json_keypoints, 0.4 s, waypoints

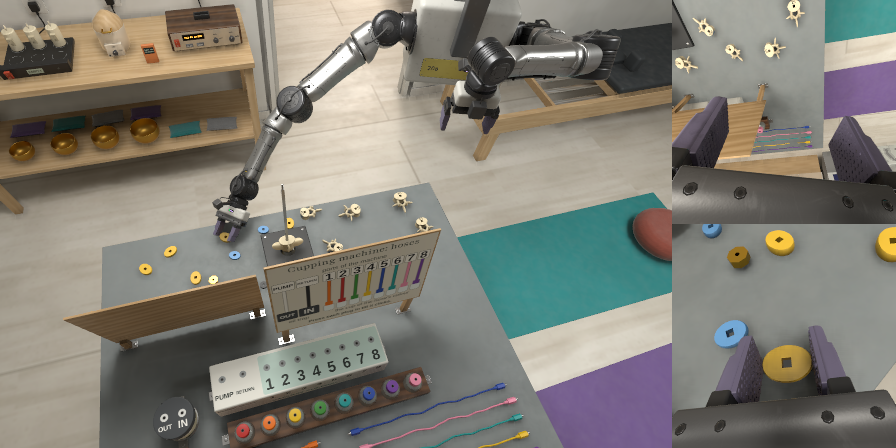R 572 -718 32, 80 -31 -52, -36 -93 0, 44. L 515 -56 560, 0 0 -100, 0 100 0, 94. Base. Camera 1289 -362 1258, -54 1 -84, -6 100 5
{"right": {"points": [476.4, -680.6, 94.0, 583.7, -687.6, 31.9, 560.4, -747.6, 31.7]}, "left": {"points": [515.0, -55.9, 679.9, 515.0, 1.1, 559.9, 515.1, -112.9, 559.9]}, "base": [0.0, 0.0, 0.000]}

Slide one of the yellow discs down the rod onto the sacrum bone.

{"right": {"points": [448.2, -674.5, 232.7, 558.8, -643.9, 188.6, 557.3, -696.9, 180.5]}, "left": {"points": [514.8, -56.2, 679.8, 514.8, 0.7, 559.8, 514.9, -113.3, 559.9]}, "base": [0.1, 0.0, 0.000]}
